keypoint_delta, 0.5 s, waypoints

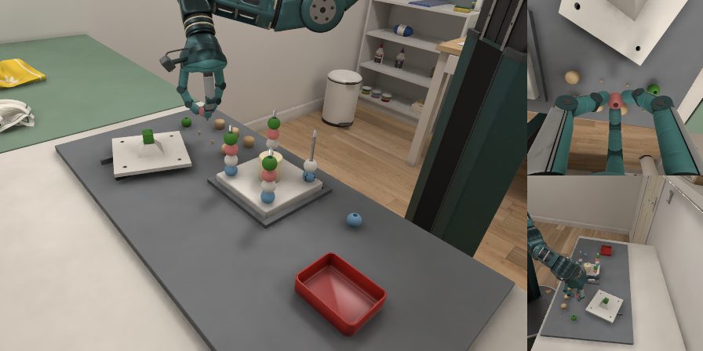R -113 339 763, 1 100 0, -36 0 93, 18, tips 0 -17 151, 16 9 152, -14 8 151. Base. Camera 429, 3 56 83, 100 -5 0

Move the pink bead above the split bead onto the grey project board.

R482517516496500517499500485t500509496i483490491m511495494 B500500500
